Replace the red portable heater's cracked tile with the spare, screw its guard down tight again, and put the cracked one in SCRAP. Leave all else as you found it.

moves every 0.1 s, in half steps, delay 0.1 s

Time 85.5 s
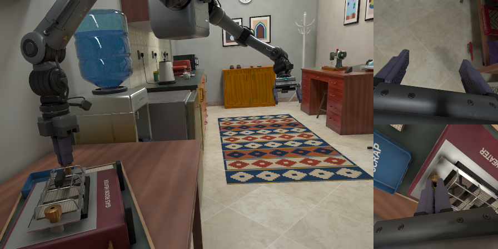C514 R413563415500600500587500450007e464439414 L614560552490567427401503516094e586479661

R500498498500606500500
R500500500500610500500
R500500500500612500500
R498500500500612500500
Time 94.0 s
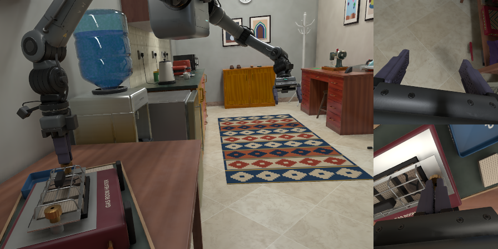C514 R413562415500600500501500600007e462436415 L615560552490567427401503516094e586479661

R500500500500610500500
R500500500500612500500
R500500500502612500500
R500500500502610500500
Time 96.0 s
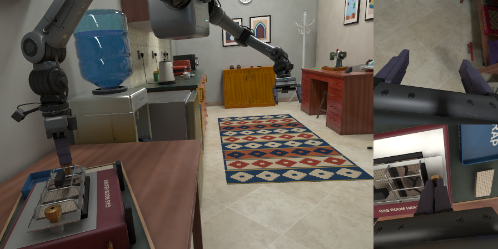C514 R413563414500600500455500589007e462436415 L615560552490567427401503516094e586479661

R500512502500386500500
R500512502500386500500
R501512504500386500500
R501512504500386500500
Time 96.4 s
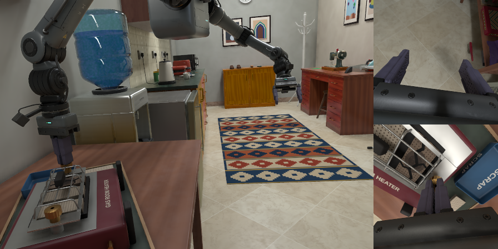C514 R413563415500600500401500515007e462437415 L614561552490567427401503516094e586479661

R500512502500386500500
R500512502500386500500
R500512502500386500500
R500512502500386500500
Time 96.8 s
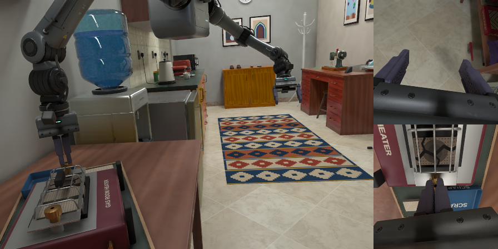C514 R413563415500600500417500444007e463437415 L614560552490567427401503516094e586479661

R500512502500386500500
R500512502500386500500
R500512502500386500500
R500512502500386500500
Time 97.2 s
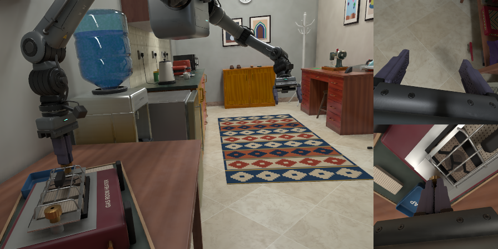C514 R413563415500600500487500401007e463437415 L615560552490567427401503516094e586479661

R500512502500386500500
R500512502500386500500
R500512502500386500500
R500512502500394500500
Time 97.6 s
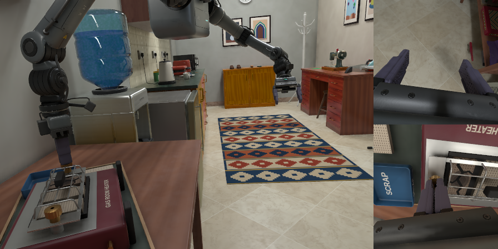C514 R413563415500600500573500432007e463438414 L614560552490567427401503516094e586479661

R500512502500432500500
R500512502500474500500
hold
hold
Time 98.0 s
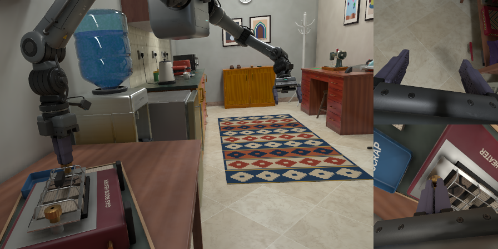C514 R413563415500600500590500456007e464438414 L614560552490567427401503516094e586479661

R500504502
R500496500500506500500
R500496500500546500500
R500496498500588500500
R500498500500606500500
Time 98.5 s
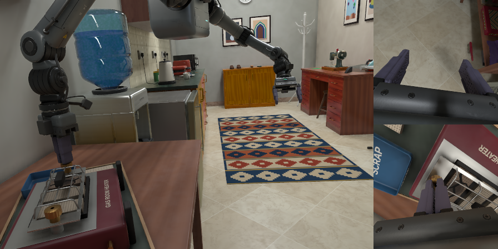C514 R413562415500600500582500443007e464437414 L615560552490567427401503516094e586479661

R500500500500612500500
R500502500500612500500
R500500500500610500500
R500500500500610500500
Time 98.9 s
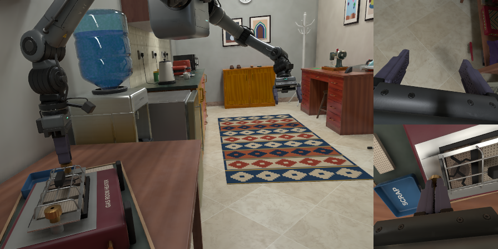C514 R413562415500600500514500401007e463437414 L615560552490567427401503516094e586479661

R500500500500612500500
R500500500500612500500
R500500500500612500500
R502502500500612500500
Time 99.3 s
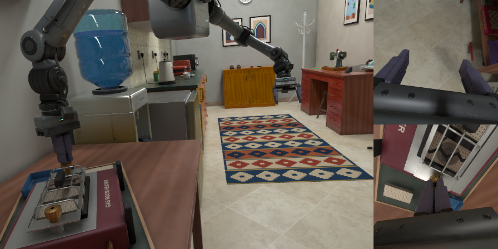C514 R413562415500600500427500432007e463436415 L615560552490567427401503516094e586479661

R500500500500610500500
R500500500500610500500
R500500500500612500500
R500500500500612500500
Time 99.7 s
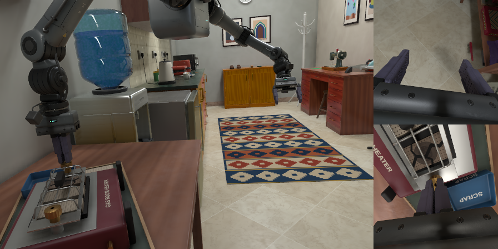C514 R413562415500600500400500509007e462436415 L615560552490567427401503516094e586479661

R500500500500610502500
R500500500502610500500
R500500500500612500500
R498502500500612500500
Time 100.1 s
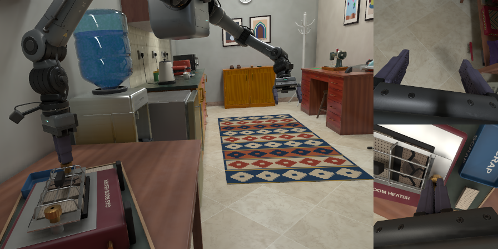C514 R413562415500600500433500574007e462435415 L615560552490567427401503516094e586479661

R500502500500610500500
R500500500500610500500
R502500500500612500500
R500500500500612500500
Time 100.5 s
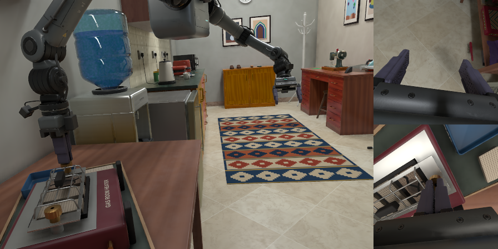C514 R413562415500600500521500598007e462435415 L615560552490567427401503516094e586479661

R500500500500612500500
R500500500500610500500
R500500500500612500500
R500500500500612500500
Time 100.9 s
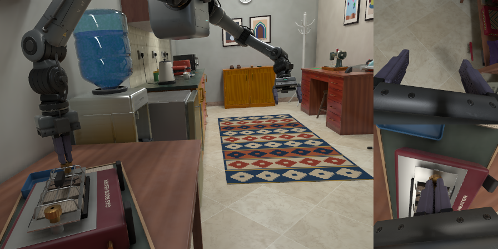C514 R413562415500600500582500557007e461435415 L615560552490567427401503516094e586479661

R500502500502604500500
R500508502502564500500
R500514502500514500500
R500510502500456500500
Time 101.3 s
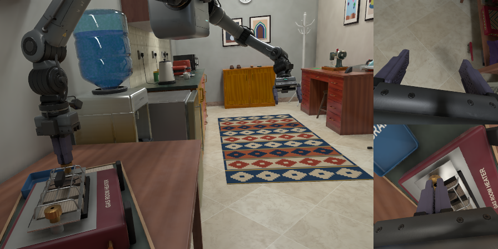C514 R413563415500600501600500491007e461435416 L615560552490567427401503516094e586479661

R500510502500410500500
R503510504500390500500
R503510505500386500500
R503510505502386500500
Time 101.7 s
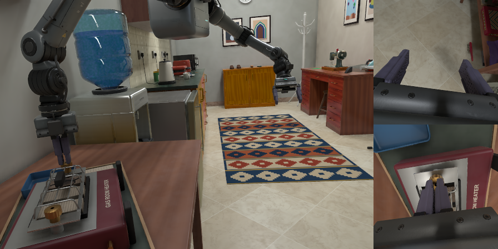C514 R413563414500600500590500543007e461435415 L614561552490567427401503516094e586479661

R501510506502386500500
R501512506500386500500
R503512505500388500500
R503512505500386500500
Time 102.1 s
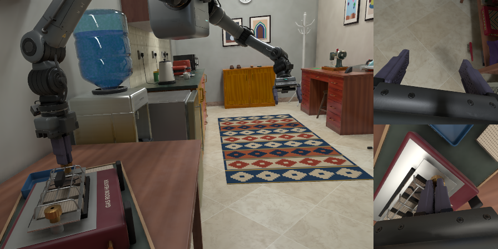C514 R413563414500600500527500596007e461436415 L614561552490567427401503516094e586479661

R501512506500386500500
R501512506500386500500
R499512506500386500500
R499512504500386500500
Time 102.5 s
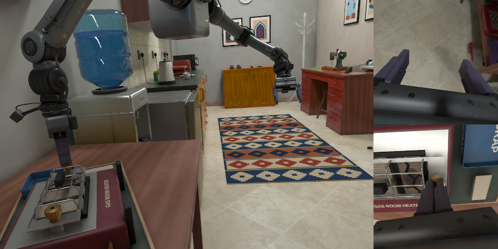C514 R413563414500600500437500578007e462436415 L615560552490567427401503516094e586479661

R499512504500386500500
R501512504500386500500
R501512504500386500500
R501512504500386500500
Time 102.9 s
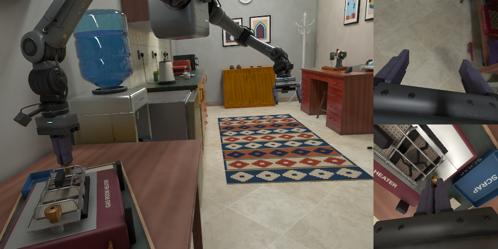C514 R413563415500600500401500515007e462436415 L614561552490567427401503516094e586479661

R500512502500386500500
R500512502500386500500
R500512502500386500500
R500512502500386500500
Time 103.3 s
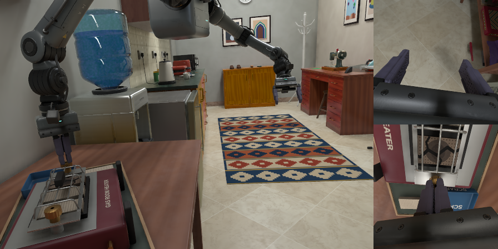C514 R413563415500600500430500428007e463437415 L614560552490567427401503516094e586479661

R500512502500386500500
R500512502500386500500
R500512502500386500500
R500512502500386500500
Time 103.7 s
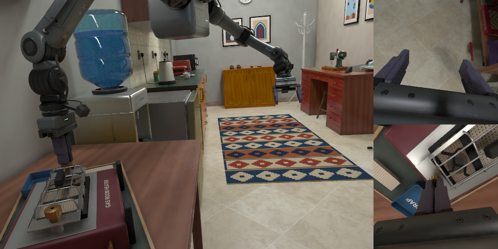C514 R413563415500600500497500400007e463437415 L614560552490567427401503516094e586479661

R500512502500386500500
R500512502500386500500
R500512502500394500500
R500512502500432500500
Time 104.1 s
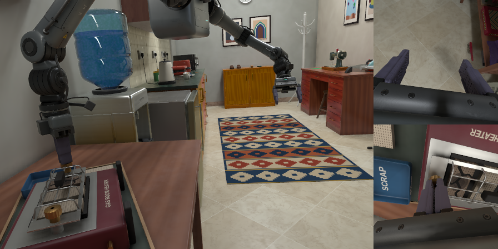C514 R413563415500600500573500432007e463437414 L615560552490567427401503516094e586479661

hold
R500512502500494500500
hold
hold
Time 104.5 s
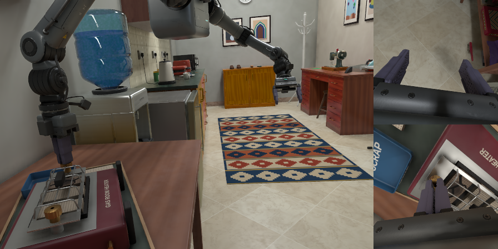C514 R413563415500600500590500456007e463438414 L614560552490567427401503516094e586479661

R502504502
R502496500500506500500
R500496500500546500500
R500496498500588500500
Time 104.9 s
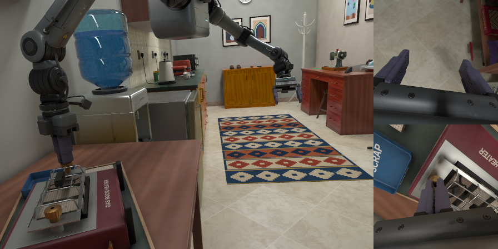C514 R413562415500600500587500450007e464437414 L615560552490567427401503516094e586479661

R500498500500608500500
R500500500500612502500
R500502500500612500500
R500500500500610500500
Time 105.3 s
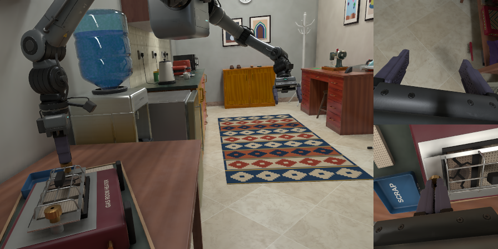C514 R413562415500600500524500403007e464437414 L615560552490567427401503516094e586479661

R500500500500610500500
R500500500500610500500
R500500500500612500500
R500500500500612500500
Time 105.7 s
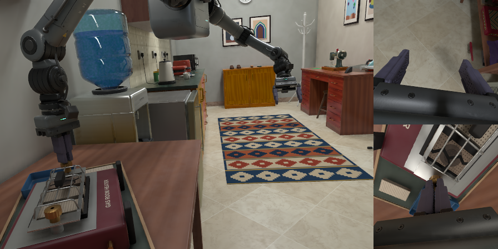C514 R413562415500600500435500424007e463436415 L615560552490567427401503516094e586479661

R500500500500612500500
R500502500500612500500
R500502500500610502500
R500500500500610502500
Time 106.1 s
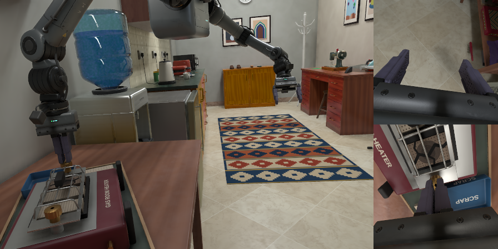C514 R413562415500600500401500488007e463436415 L615560552490567427401503516094e586479661

R500498500500612500500
R500500500500612500500
R498500500500612500500
R500500500500610500500
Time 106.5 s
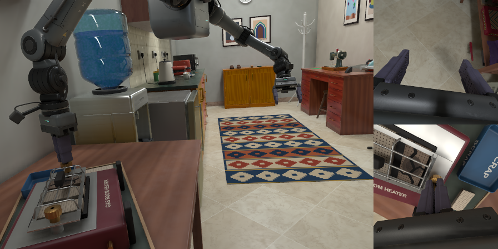C514 R413562415500600500426500567007e462435415 L614560552490567427401503516094e586479661

R500502500500610500500
R500502500500612500500
R500500500500612500500
R500498500500610502500
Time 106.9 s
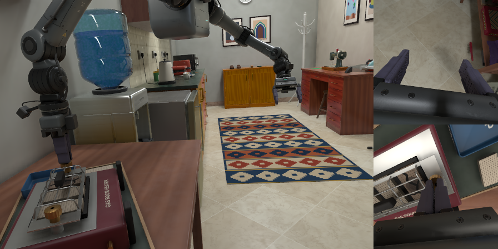C514 R413562415500600500511500599007e461435415 L615560552490567427401503516094e586479661

R502500500500610500500
R500500500500612500500
R498500500500612500500
R500500500500612500500
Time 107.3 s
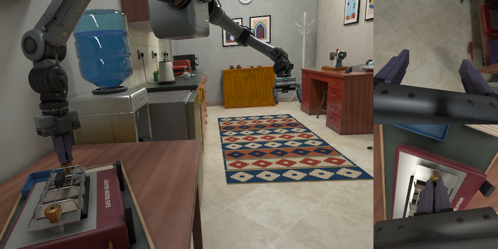C514 R413562415500600500582500557007e461434415 L615560552490567427401503516094e586479661

R500500500500612500500
R500502500500602500500
R500508502500564500500
R500514502500516500500
